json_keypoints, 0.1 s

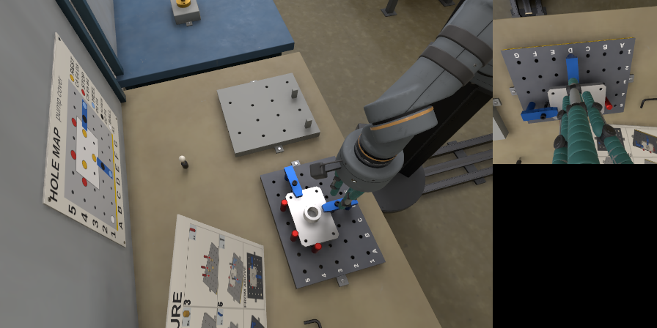R 610 -63 982, 0 -1 -100, -4 100 -1, 25. Base. Camera 923 -52 1606, -34 -33 -88, -64 77 -4
{"arm": {"points": [609.6, -62.1, 1101.8, 611.2, -85.3, 982.0, 609.2, -40.6, 981.7]}, "base": [0.0, 0.0, 0.000]}

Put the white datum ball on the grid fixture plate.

{"arm": {"points": [609.6, -62.3, 1101.3, 611.1, -85.5, 981.5, 609.1, -40.8, 981.2]}, "base": [1.5, -1.0, -0.005]}
